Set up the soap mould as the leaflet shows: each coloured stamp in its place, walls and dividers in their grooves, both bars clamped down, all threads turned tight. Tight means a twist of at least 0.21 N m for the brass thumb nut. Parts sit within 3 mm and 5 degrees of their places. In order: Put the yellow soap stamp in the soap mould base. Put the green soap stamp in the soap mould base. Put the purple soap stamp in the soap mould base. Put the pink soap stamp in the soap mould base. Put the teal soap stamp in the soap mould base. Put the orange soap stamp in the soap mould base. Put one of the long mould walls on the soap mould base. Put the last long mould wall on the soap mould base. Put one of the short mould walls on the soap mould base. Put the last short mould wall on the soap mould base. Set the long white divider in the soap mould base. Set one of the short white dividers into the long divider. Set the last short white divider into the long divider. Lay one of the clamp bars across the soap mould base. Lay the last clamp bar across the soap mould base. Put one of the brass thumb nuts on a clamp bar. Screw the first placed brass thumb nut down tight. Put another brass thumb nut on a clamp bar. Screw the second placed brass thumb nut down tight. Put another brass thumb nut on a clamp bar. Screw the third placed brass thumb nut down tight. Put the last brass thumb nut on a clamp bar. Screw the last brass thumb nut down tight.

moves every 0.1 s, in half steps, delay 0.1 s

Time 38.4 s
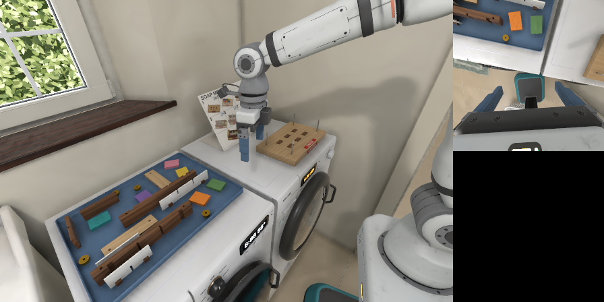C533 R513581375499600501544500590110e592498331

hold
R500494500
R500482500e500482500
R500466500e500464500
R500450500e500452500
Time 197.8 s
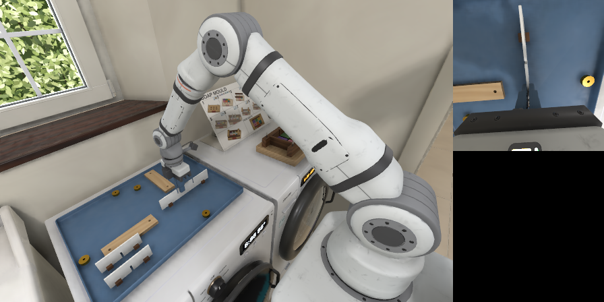C533 R447634395500600500574500432003e501512355

R507434503
R517432511
R531438519
R554448536
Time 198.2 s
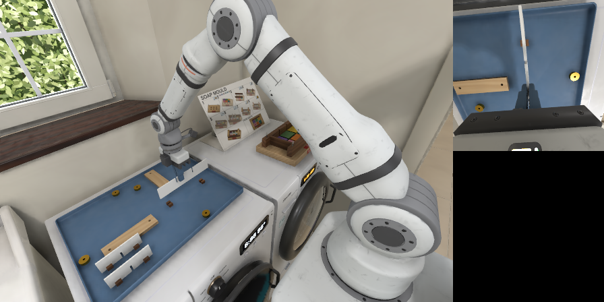C533 R450621396500600500574500432003e507505352

R575460550
R592472558
R596478562
R598482564
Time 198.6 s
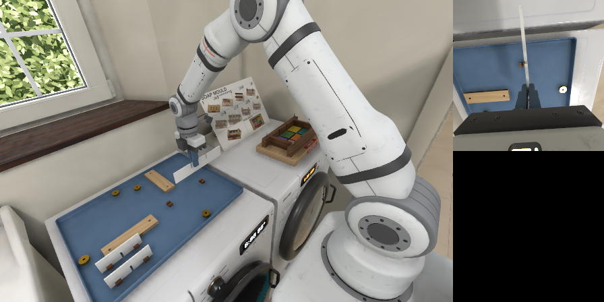C533 R465613406499600500574500432003e517499354

R598482564
R599482565
R598482564
R598482564
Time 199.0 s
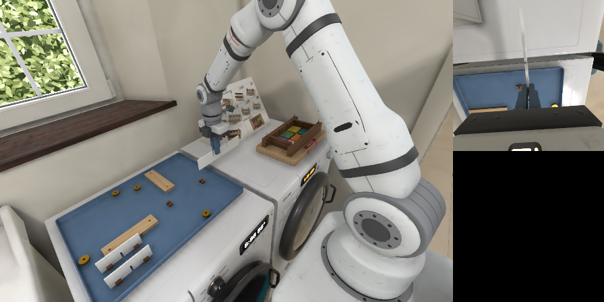C533 R485610419500600500574500432003e528496358

R598482564
R598482564
R598482564
R597482565
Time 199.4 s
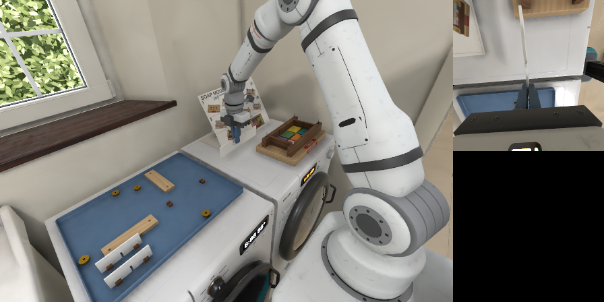C533 R505606432500600500574500432003e537494362

R598484564500502500500
R599484565
R599482565
R597482565
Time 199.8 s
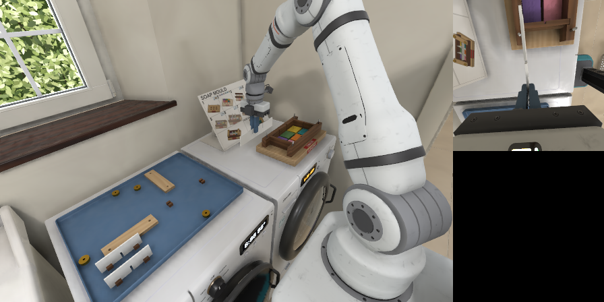C533 R525603445500600500573500432003e546495368

R597482565
R597484565
R598482564
R598484564
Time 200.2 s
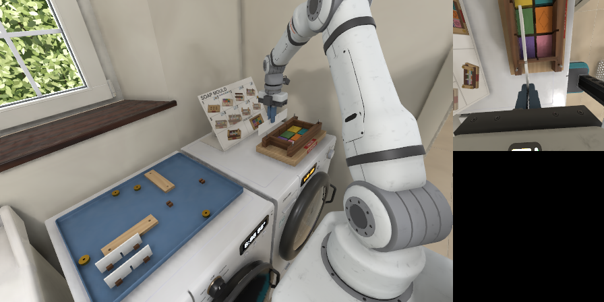C533 R545599458500600500573500432003e555499374

R597484565
R593492563
R586504556
R564526542
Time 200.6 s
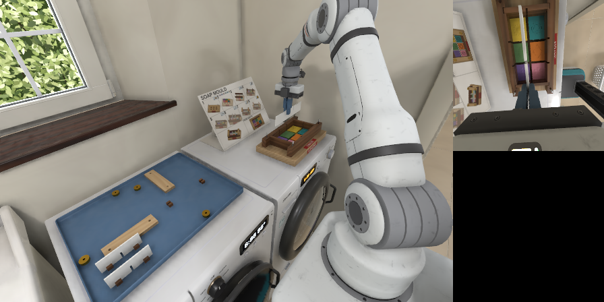C533 R565597470500600500573500432003e564506382

R540546527
R518562512
R507566503
R503560500
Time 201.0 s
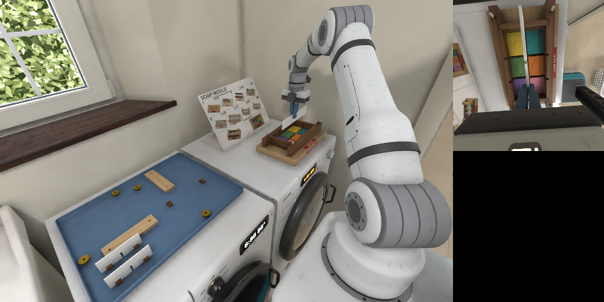C533 R572607475500600500573500432003e568513388

R500548500
R498528499
hold
hold
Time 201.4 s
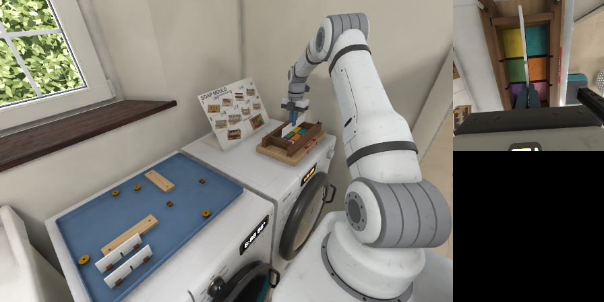C533 R572615475500600500573500432003e568517391

hold
hold
R500506503
R500512503
R500516503
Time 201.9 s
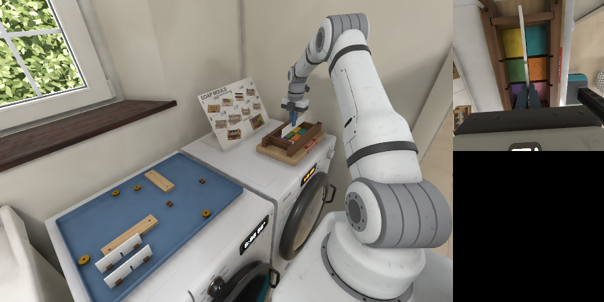C533 R572616475500600500573500432003e568517391

R499514502
R500512500
R500512500
hold
